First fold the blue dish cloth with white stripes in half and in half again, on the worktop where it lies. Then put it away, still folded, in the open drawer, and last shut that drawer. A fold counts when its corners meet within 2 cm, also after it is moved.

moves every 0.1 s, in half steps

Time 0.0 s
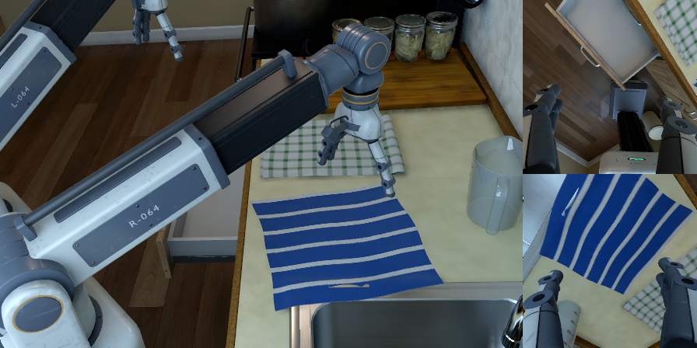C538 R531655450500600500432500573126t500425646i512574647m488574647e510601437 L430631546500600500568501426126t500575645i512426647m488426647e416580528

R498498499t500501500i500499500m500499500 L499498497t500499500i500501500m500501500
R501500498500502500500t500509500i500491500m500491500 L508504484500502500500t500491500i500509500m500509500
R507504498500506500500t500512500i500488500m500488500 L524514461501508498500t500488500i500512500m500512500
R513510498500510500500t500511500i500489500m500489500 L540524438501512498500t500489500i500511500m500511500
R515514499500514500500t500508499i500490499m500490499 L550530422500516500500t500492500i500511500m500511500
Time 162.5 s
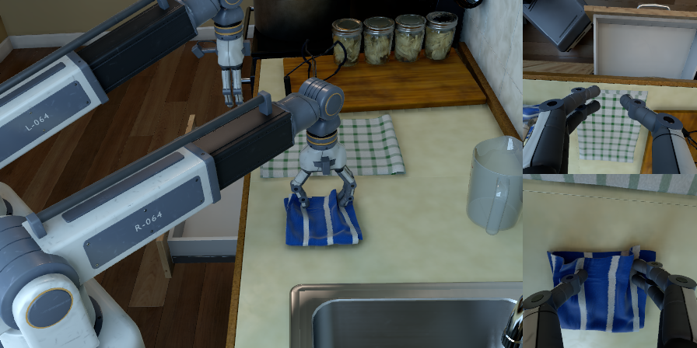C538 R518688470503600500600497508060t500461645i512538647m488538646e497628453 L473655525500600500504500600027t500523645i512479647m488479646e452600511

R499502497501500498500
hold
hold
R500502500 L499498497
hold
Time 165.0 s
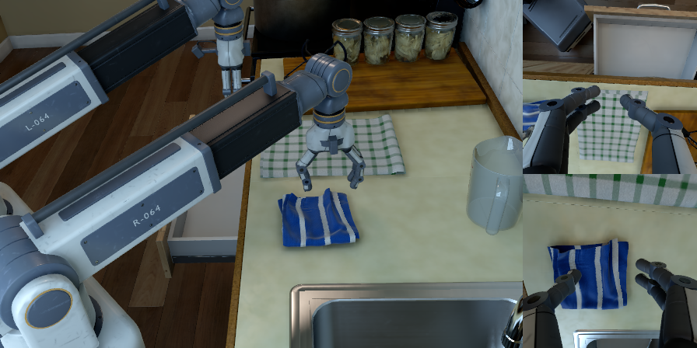C538 R522676470504600500600496508074t500452646i512543647m488543647e500618454 L473655525500600500504500600027t500523645i512479647m488479646e452600511

Rt500507500i500495500m500495500
R498500499t500506500i500493500m500493500
R497504501500502500500t500511500i500488500m500488500
R497506503500504500500t500511500i500488500m500488500
R497504503t500512500i500488500m500488500
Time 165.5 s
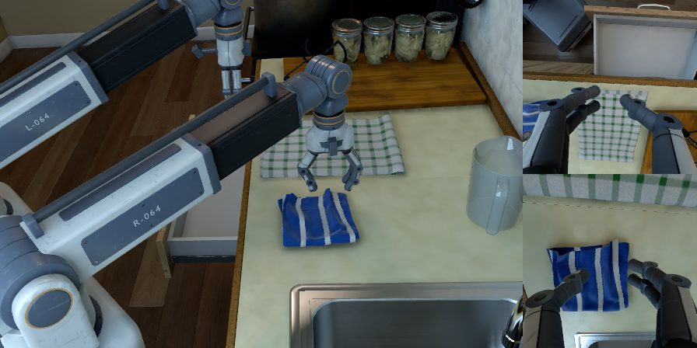C538 R521677471504600500600496507049t500465646i512531647m488531647e500619454 L473655525500600500504500600027t500523645i512479647m488479646e452600511

R497504503500502500500t500512500i500489500m500488500
R497504503500502500500t500512500i500495500m500494500
R497506503500504500500t500506500i500495500m500495500
R497506501t500502499i500498499m500498499
R497506501t500504499i500494499m500494499
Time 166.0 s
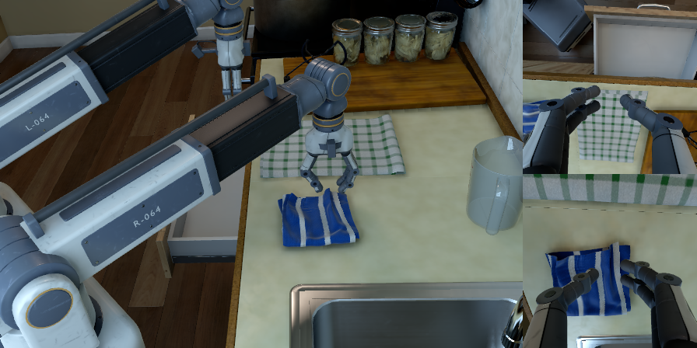C538 R521679472504600500600496504028t500476645i512522646m488522647e500621455 L473655525500600500504500600027t500523645i512479647m488479646e452600511

R497506501500502500500t500502500i500499500m500499500
R497506503
R497508503500504500500
R497512501
R498518499
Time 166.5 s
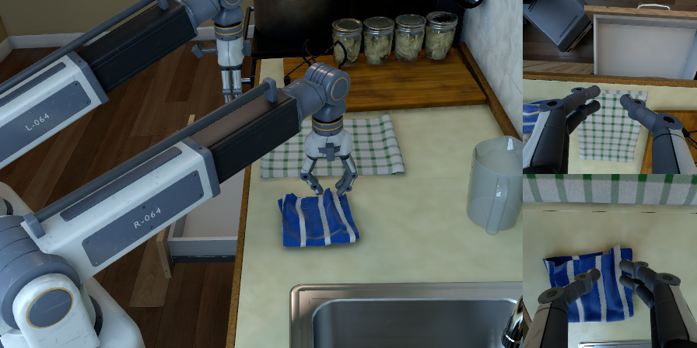C538 R521682473503600500600497502026t500478646i512521647m488521647e500623456 L473655525500600500504500600027t500523645i512479647m488479646e452600511

R498520499
R498522499
R498518499
hold
hold
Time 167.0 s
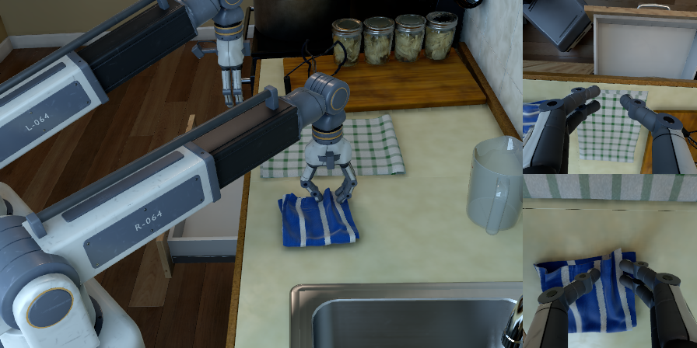C538 R521687473503600500600497502026t500478646i512521647m488521647e500627456 L473655525500600500504500600027t500523645i512479647m488479646e452600511

Rt500505500i500496500m500496500
Ri500495500m500495500
Rt500505500i500495500m500495500
Rt500505500i500495500m500495500
Rt500505500i500495500m500495500
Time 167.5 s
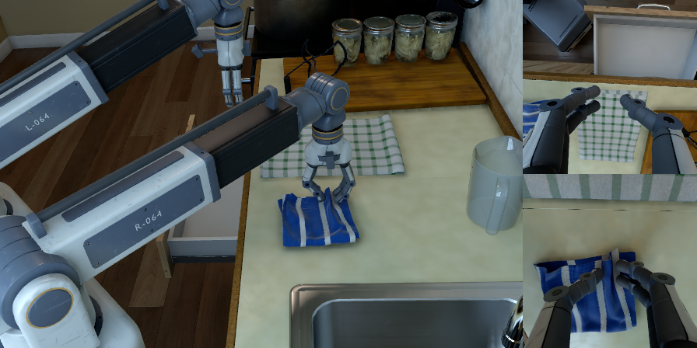C538 R521686473503600500600497502013t500485646i512515647m488515647e500627456 L473655525500600500504500600027t500523645i512479647m488479646e452600511

Rt500505500i500495500m500495500
Rt500505500i500495500m500494500
Rt500505500i500495500m500494500
Rt500505500i500495500m500494500
Rt500505500i500495500m500494500
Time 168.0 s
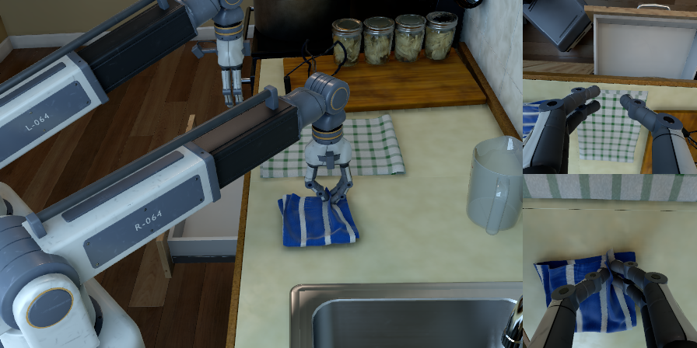C538 R521686473503600500600497502000t500492646i512508647m488508647e500627456 L473655525500600500504500600027t500523645i512479647m488479646e452600511

Rt500506500i500494500m500494500
Rt500507499i500494499m500493499
Rt500503499i500493499
Rt500507497i500495498m500493497
Rt500511495i500492497m500490496
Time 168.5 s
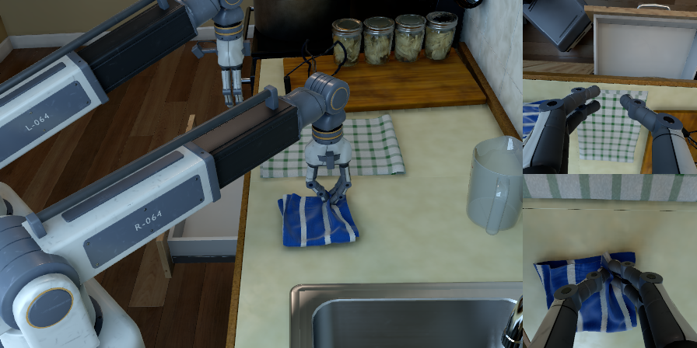C538 R521686473503600500600497502000t500492647i512506648m488506648e500627456 L473655525500600500504500600027t500523645i512479647m488479646e452600511

Rt500514494i500490496m500489495
hold
hold
Ri500491495
hold
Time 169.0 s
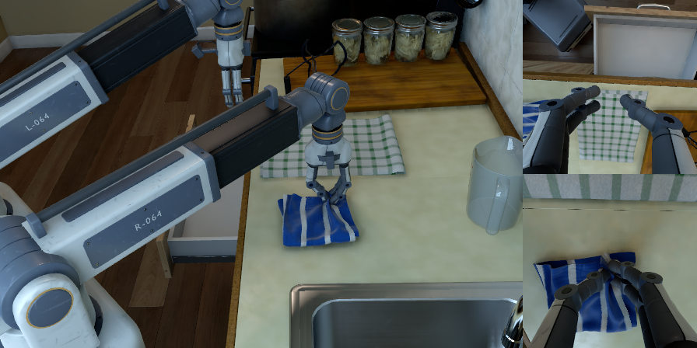C538 R521686473503600500600497502000t500492647i512506648m488506648e500627456 L473655525500600500504500600027t500523645i512479647m488479646e452600511

hold
Rt500513494
hold
hold
hold
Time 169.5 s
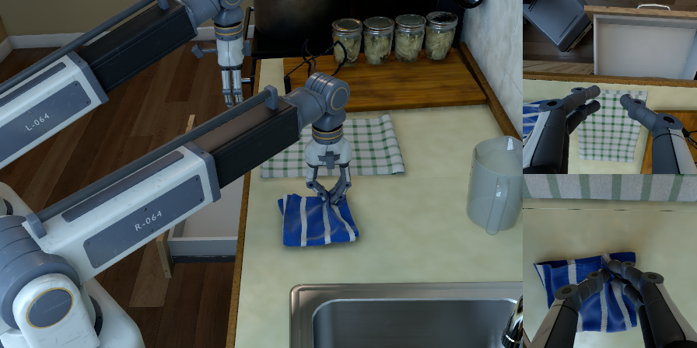C538 R521686473503600500600497502000t500493647i512506647m488506648e500627456 L473655525500600500504500600027t500523645i512479647m488479646e452600511

hold
hold
hold
R506494496
R513492494
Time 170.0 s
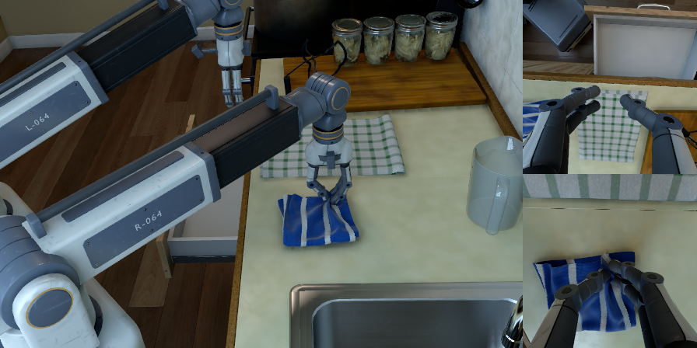C538 R522686472503600500600497502000t500493647i512506647m488506648e500627456 L473655525500600500504500600027t500523645i512479647m488479646e452600511

R517492493500504500500
R517496493500508500500
R518498491501514498500
R516500491501516498500
R510500495500512500500
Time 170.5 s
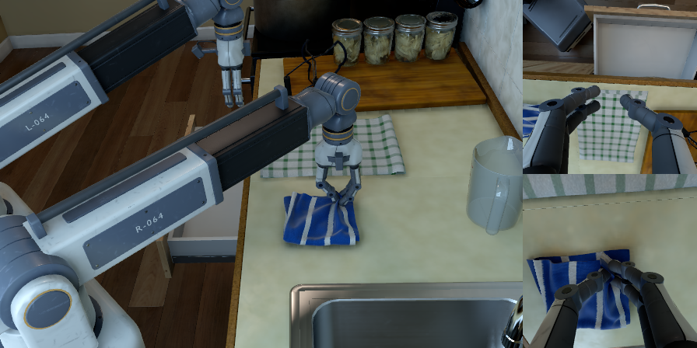C538 R526686471504600500600496493000t500493647i512506647m488506648e504627455 L473655525500600500504500600027t500523645i512479647m488479646e452600511

hold
hold
hold
R499498497t500510495i500493497m500492496
R503500499t500497498i500505499m500504498
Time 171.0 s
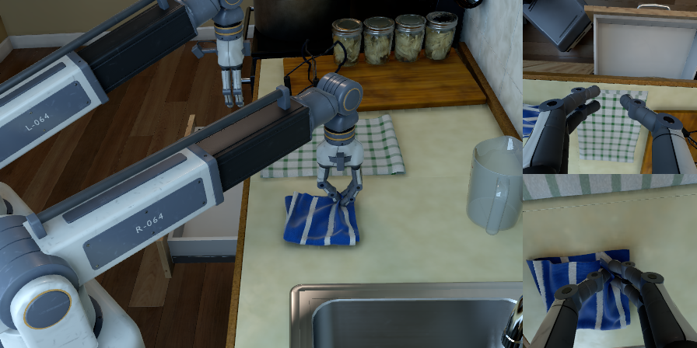C538 R527686471503600499600497492000t500493647i512506647m488506648e505627455 L473655525500600500504500600027t500523645i512479647m488479646e452600511

R505500497t500483499i500517500m500517499
R507500498t500478499i500521499m500522499
R505498497i500518500
R505498497
R505496497t500497500i500504500
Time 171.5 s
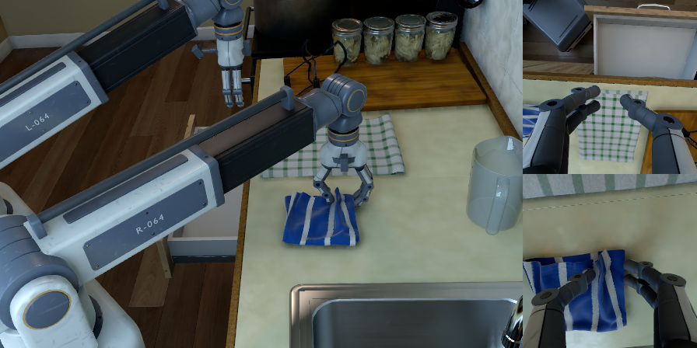C538 R528687470503600499600497492038t500472645i512527647m488527647e506627455 L473655525500600500504500600027t500523645i512479647m488479646e452600511

R507496498
R506496500
R506498500
R505496497
R505492497
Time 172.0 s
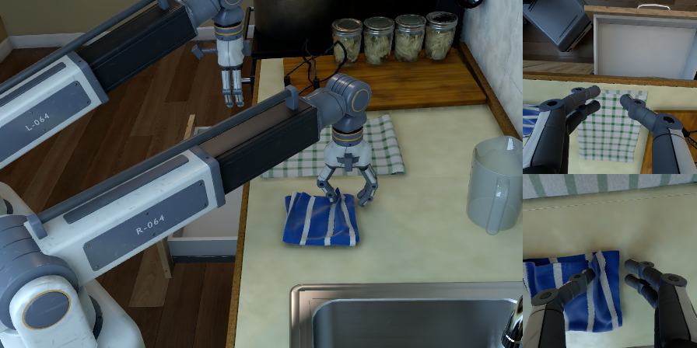C538 R531687470503600499600497492040t500471646i512528647m488528647e508627455 L473655525500600500504500600027t500523645i512479647m488479646e452600511

R505482497
R505472497
R501460498
R496452499
R487450500
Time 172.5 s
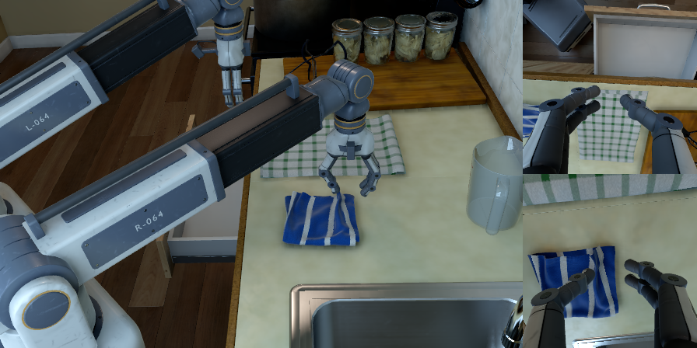C538 R531678470504600500600496492040t500471646i512528647m488528647e509621455 L473655525500600500504500600027t500523645i512479647m488479646e452600511

R483454501
R485470499
hold
hold
R498498499
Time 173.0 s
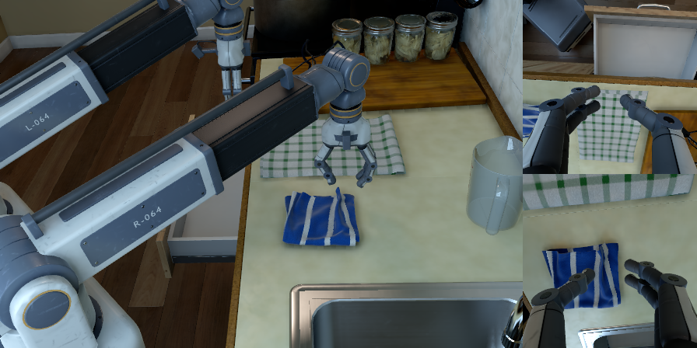C538 R529674470504600500600496492040t500471646i512528647m488528647e507616455 L473655525500600500504500600027t500523645i512479647m488479646e452600511

hold
R489504501502498501500
R472516501502496501500
R460530501
R456536500499496502500
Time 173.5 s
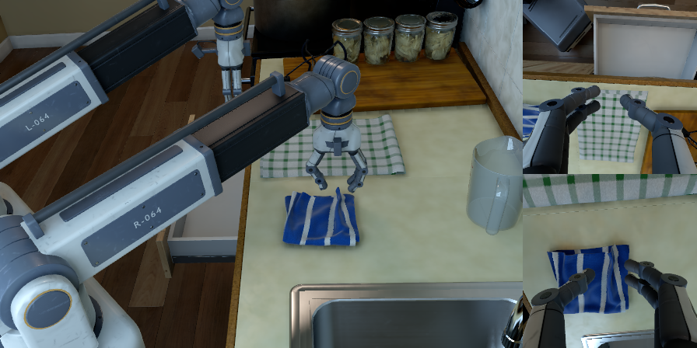C538 R524678471503600500600497494040t500471646i512528647m488528647e503619454 L473655525500600500504500600027t500523645i512479647m488479646e452600511

R466536499499496502500
R481534500
R494526500
hold
hold
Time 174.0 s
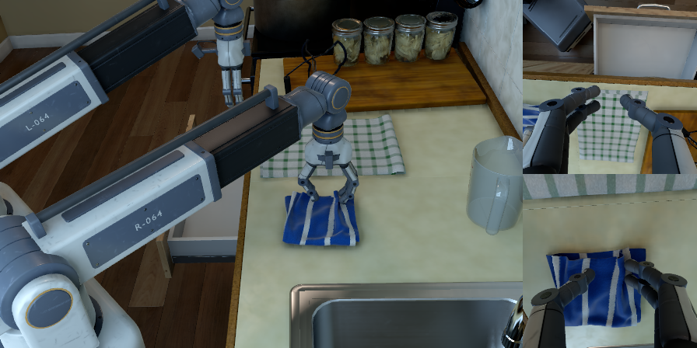C538 R521685471502600500600498496040t500471646i512528647m488528647e500626454 L473655525500600500504500600027t500523645i512479647m488479646e452600511

hold
hold
R498500499
hold
R498502499
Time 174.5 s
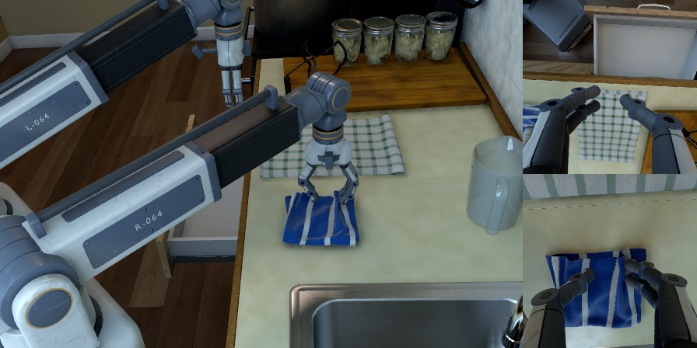C538 R521685471502600500600498496040t500471646i512528647m488528647e500626454 L473655525500600500504500600027t500523645i512479647m488479646e452600511

R499500497
R499502497
hold
R498502499
hold
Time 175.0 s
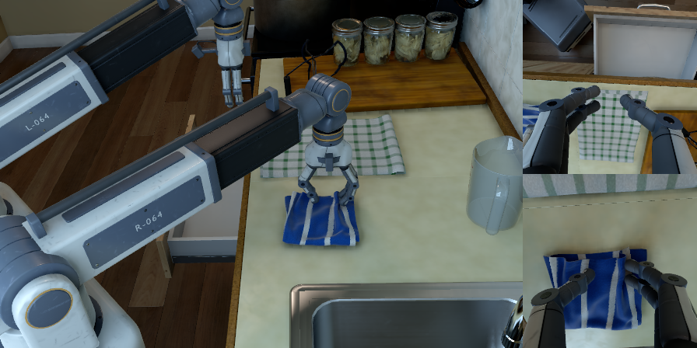C538 R521686471502600500600498496040t500471646i512528647m488528647e500627454 L473655525500600500504500600027t500523645i512479647m488479646e452600511

hold
hold
R498498499
R498500499
R498502499
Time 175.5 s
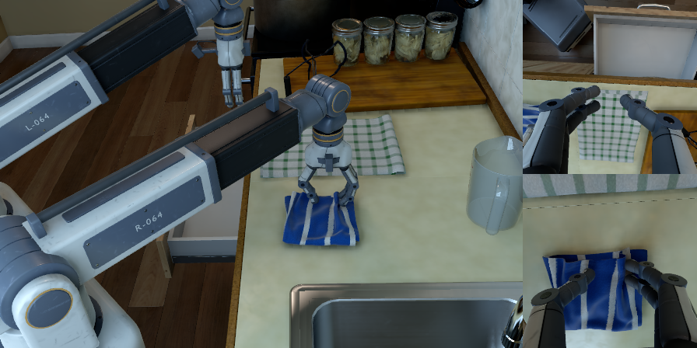C538 R521687471502600500600498496040t500471646i512528647m488528647e500627454 L473655525500600500504500600027t500523645i512479647m488479646e452600511

R499502497
hold
hold
hold
R498500499
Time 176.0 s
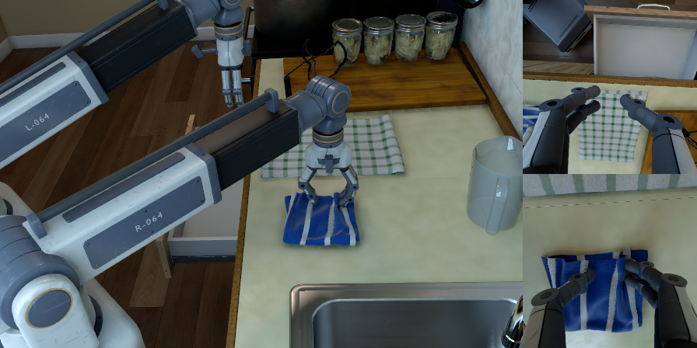C538 R521687471502600500600498496040t500471646i512528647m488528647e500628454 L473655525500600500504500600027t500523645i512479647m488479646e452600511

hold
hold
hold
hold
hold
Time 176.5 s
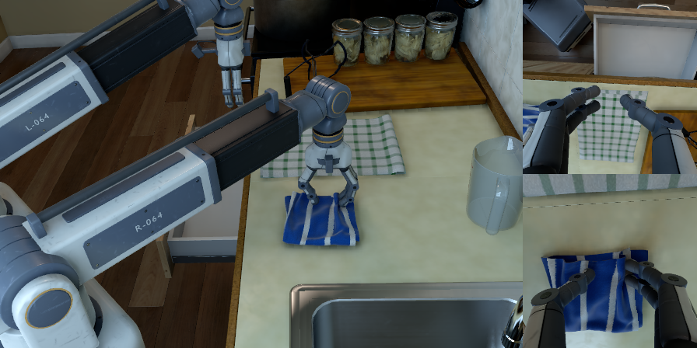C538 R521687471502600500600498496040t500471646i512528647m488528646e500628454 L473655525500600500504500600027t500523645i512479647m488479646e452600511

R498500499i500501500
hold
hold
R499502497
hold
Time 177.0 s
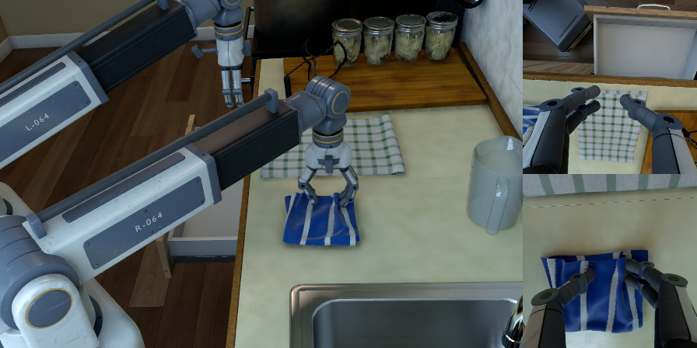C538 R521687471502600500600498496040t500471646i512528647m488528646e500628454 L473655525500600500504500600027t500523645i512479647m488479646e452600511

hold
R498500499
hold
hold
hold
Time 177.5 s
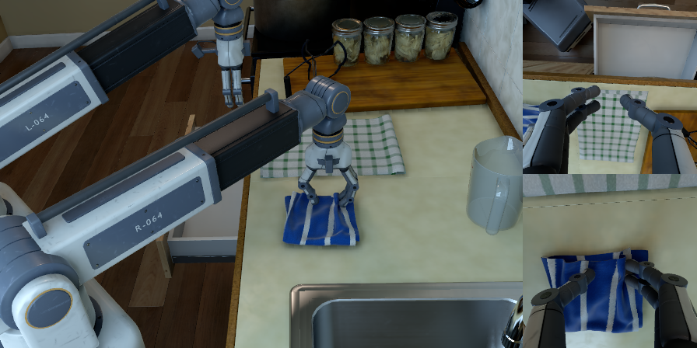C538 R521687471502600500600498496040t500471646i512528646m488528646e500628454 L473655525500600500504500600027t500523645i512479647m488479646e452600511

R503500499t500490500i500510500m500509501
R507500498t500479499i500521499m500520500
R509500497t500468498i500532498m500532499
R509500497t500471497i500520499m500531497
R509500499501500498500t500479497i500508500m500520498
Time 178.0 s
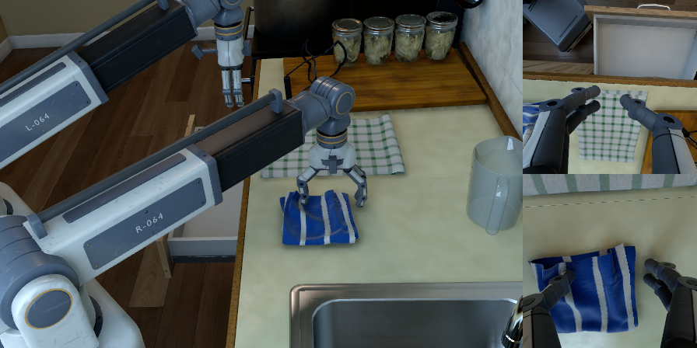C538 R523688471502600500600498496101t500439644i512555646m488559646e502628454 L473655525500600500504500600027t500523645i512479647m488479646e452600511

R507498498t500489498i500499501m500501500
R505496497t500502501m500493501
R507496498t500507502m500491501
R506496500t500511502i500499500
R507498498t500509502
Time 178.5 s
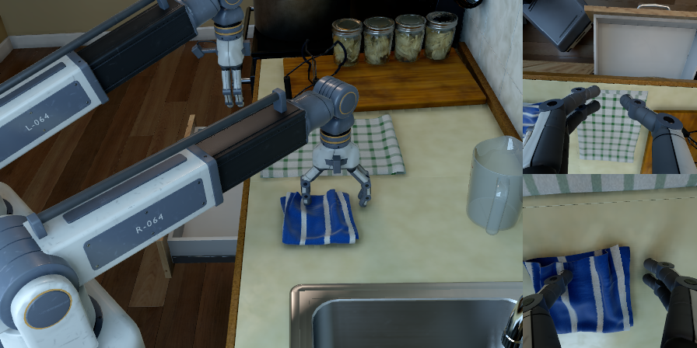C538 R524688471503600500600497496097t500440644i512554647m488554646e503628454 L473655525500600500504500600027t500523645i512479647m488479646e452600511

R507498498t500508501
R507496498t500506501
R507490498t500505501
R507482498i500496500m500495500
R503468499t500509500i500488500m500487500
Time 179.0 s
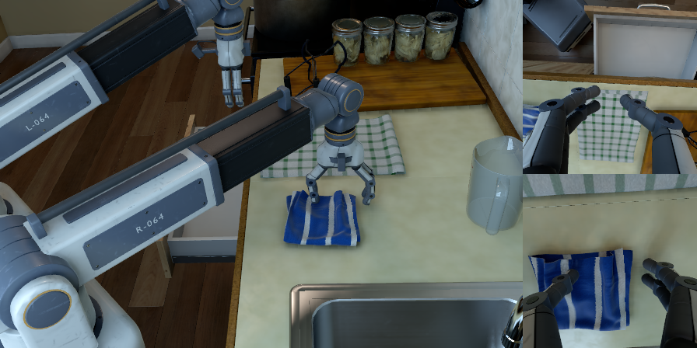C538 R527686471503600500600497496088t500448646i512553647m488552646e505627454 L473655525500600500504500600027t500523645i512479647m488479646e452600511

R498454499t500509499i500488500m500487500
R496446501t500508499i500488500m500487500
R494450500t500506500i500489500m500490500
R494468500t500505500i500495500m500495500
R496486499i500495500m500496500
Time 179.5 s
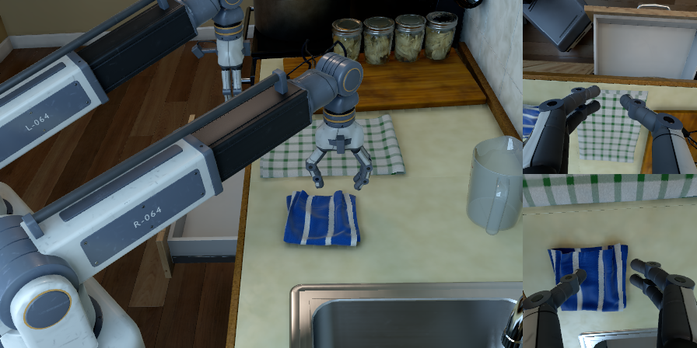C538 R526676471503600500600497496059t500460645i512536647m488535646e505618455 L473655525500600500504500600027t500523645i512479647m488479646e452600511

Rt500504500i500497500
Rt500505500
Rt500505500
Rt500503500i500497500m500497500
R499494485504504501500t500502500i500499500m500499500 L501498490
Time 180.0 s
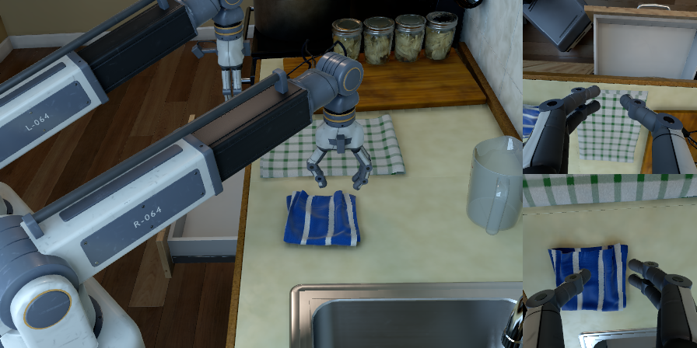C538 R526676471503600500600497496050t500465645i512533647m488533646e505618455 L473655525500600500504500600027t500523645i512479647m488479646e452600511

R503486459508512507500 L510500472
R508478433513522513500i500501500 L517502455
R512474415518530516500 L522504446
R510474408520532517500 L523504444
R509476404520532517500 L523504444
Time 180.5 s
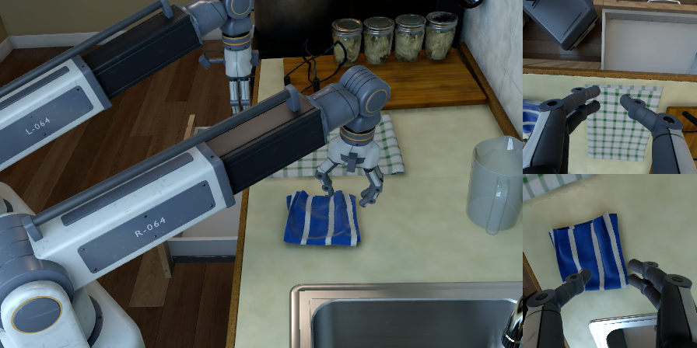C538 R528671453493599514596510475050t500466645i512533647m488533646e510615435 L478657513500600500504500600027t500523645i512479647m488479646e456601502

R506482413518530516500 L522502446
R503490427516530516500 L522504446
R501494441516528516500 L522504446
R500498449517530518500 L522504446
R499500453519532519500 L522504446
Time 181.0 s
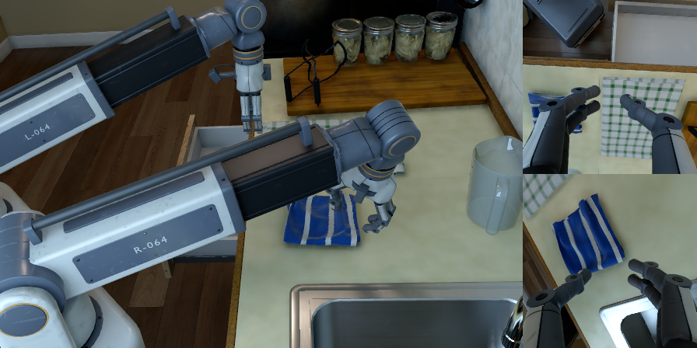C538 R529669438485594530586527456050t500466645i512533647m488533646e514616412 L484658501500600500504500600027t500523645i512479647m488479646e461602491

R496502454519532519500 L522504446
R496502456520532517500 L522506446
R496504456520532517500 L522506446
R494504456520532517500 L524508447
R494504456520532517500 L527510446
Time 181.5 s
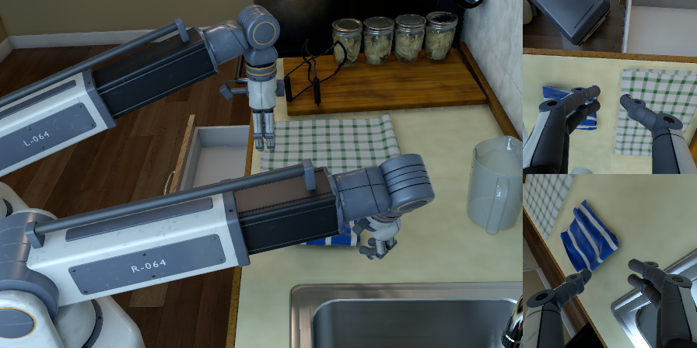C538 R528670427483585550565548441050t500466645i512533647m488533646e514622393 L490660488500600500504500600027t500523645i512479647m488479646e466604480

R494506456518532516500 L531514441
R494508456519532519500 L536518430
R492506455519532519500 L543520422
R492508455520532517500 L546524419
R494506456518532516500 L546528419
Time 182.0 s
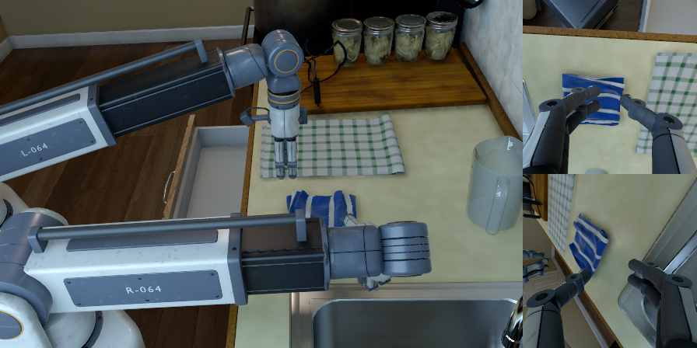C538 R527673415488571570536569436050t500466645i512533647m488533646e509629375 L501666468500600500504500600027t500523645i512479647m488479646e475608465

R494508456520532517500 L546528419
R494506456519532519500 L546526419
R491508457519532519500 L548528421
R491506457518532516500 L543524430
R491506457518532516500 L533518446
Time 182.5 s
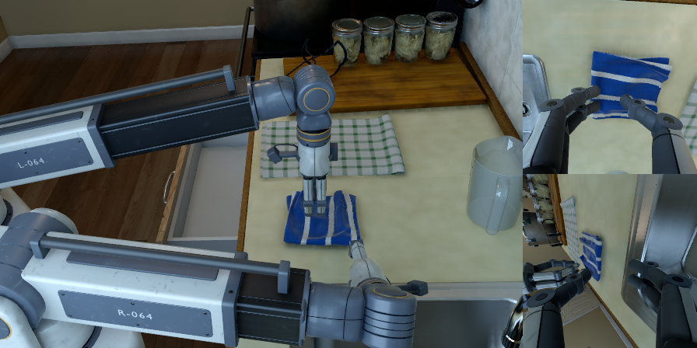C538 R526675405500557582507582443050t500466645i512533647m488533646e502638360 L513673448500600500504500600027t500523645i512479647m488479646e486615449

R492504468515524513500 L518512464
R495502484 L508504484
hold
R497498501500500500500
hold
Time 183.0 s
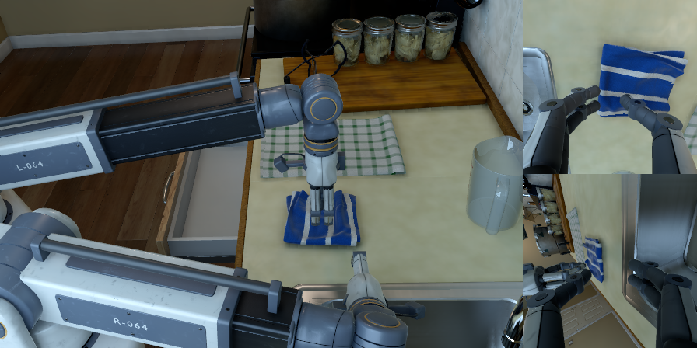C538 R525675401503553585498585447050t500466645i512533647m488533646e499641355 L515675445500600500505500600027t500523645i512479647m488479646e489616445

hold
hold
hold
L497498503
hold
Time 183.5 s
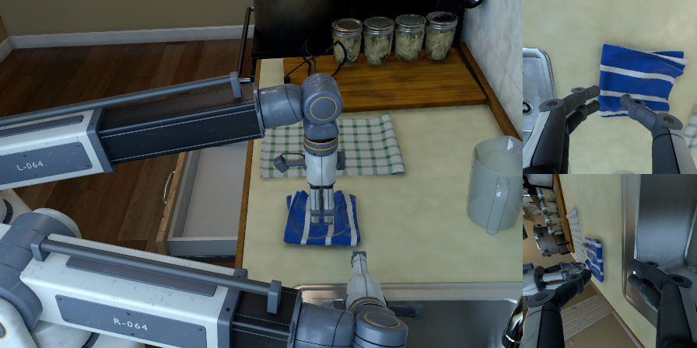C538 R525676402503553585498585447050t500466645i512533647m488533646e498641355 L514675445500600500505500600027t500523645i512479647m488479646e489616445

hold
hold
L497516495504504499500
L499536489509510499500
L499548485511512499500
